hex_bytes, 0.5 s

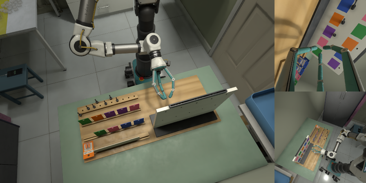R 119 760 345, 23 38 -90, 10 -93 -37, 25, tips 0 -19 200, 16 9 200, -16 9 200. Base. Camera 889, -3 90 44, 100 4 0

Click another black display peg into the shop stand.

3F873C6CCC878107E8DC1800800800800800800800800800800800800
